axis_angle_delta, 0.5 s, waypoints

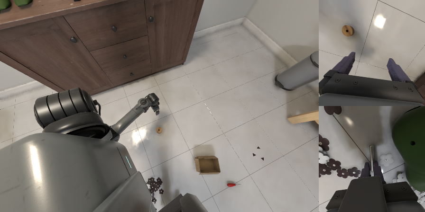R -24 -415 12, 0 0 -100, 85 -53 0, 14. L 318 337 243, 0 0 -100, 0 100 0, 94. Base. Camera 190 48 1125, 19 31 -93, 85 -53 0

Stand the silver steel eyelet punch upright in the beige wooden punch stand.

right position: 0.2 0.9 0.1; rotation: -0.39 0.23 0.89 12.3
left position: 0.0 0.0 0.0
base: 0.0 0.0 0.0
